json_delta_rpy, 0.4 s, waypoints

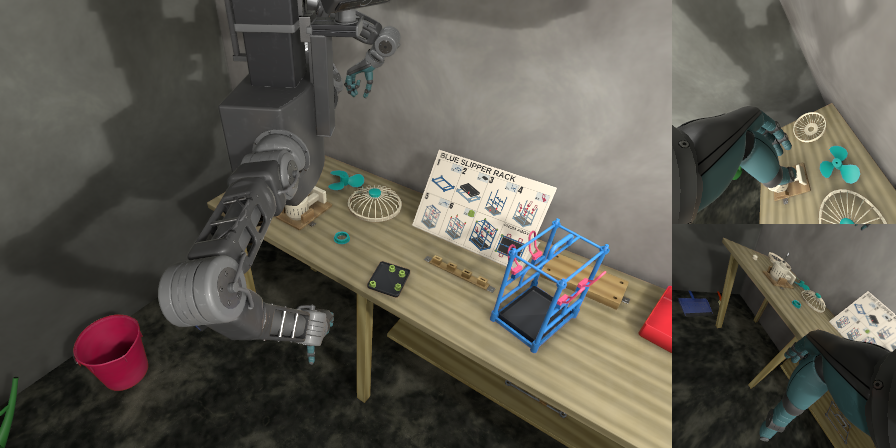R 120 -292 110, 0 0 -100, -2 100 0, 96, tips 15 -12 123, 21 106 124, 4 106 125, -13 107 122. L 113 522 453, 0 1 -100, 95 -30 -1, 26, tips 15 -26 124, 24 -68 126, 6 -67 125, -10 -40 66. Base. Camera 337 -970 1078, -17 76 -63, 98 19 -3

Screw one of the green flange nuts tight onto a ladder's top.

{"right": {"position": {"x": -0.1, "y": 0.0, "z": 0.1}}, "left": {"position": {"x": 0.1, "y": 0.2, "z": 0.2}, "rotation": {"roll": 0.1, "pitch": 0.2, "yaw": 0.0}, "thumb": {"thumb_x": 0.1, "thumb_y": 0.8, "thumb_z": 0.1}, "index": {"index_x": 0.1, "index_y": -0.8, "index_z": 0.2}, "middle": {"middle_x": 0.0, "middle_y": -0.9, "middle_z": 0.3}, "ring": {"ring_x": 0.0, "ring_y": -0.5, "ring_z": -0.3}}, "base": {"forward": 4.8, "left": 10.0, "turn_left": 15.3}}
